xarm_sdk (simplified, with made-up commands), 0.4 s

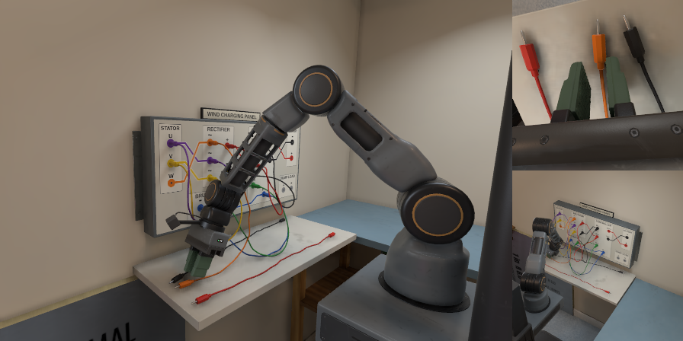R 485 248 37, 2 42 -91, 100 -2 1, 20. Base. Camera -62 615 378, 69 -71 -15, -72 -70 3
arm.set_servo_cartesian([484.5, 247.8, 36.7, 179.4, -24.8, 89.1])
arm.set_gripper_position(180)
base.move(0.0, 0.0, 0.0)

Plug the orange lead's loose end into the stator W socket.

arm.set_servo_cartesian([484.4, 249.2, 39.0, 179.4, -24.8, 88.6])
